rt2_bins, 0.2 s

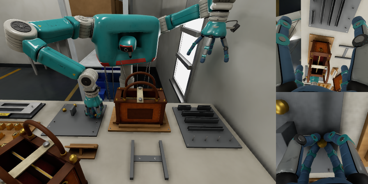R 376 -295 842, 0 0 -100, 94 34 0, 14, tips 0 -13 124, 14 0 124, 0 14 124, -14 0 124. L 548 173 1160, 0 0 -100, 84 54 0, 126, tips 0 72 124, 73 0 123, 0 -73 124, -73 0 123. Base. Camera 928 -299 1306, -78 34 -53, 39 92 3

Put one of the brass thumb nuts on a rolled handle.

0 128 128 128 128 128 128 255 128 133 125 120 128 124 128 120 123 136 128 123 128 128 128 128 128 128 0 128 128 128 128 128 128 128 128 128 128 128 128 128 128 128
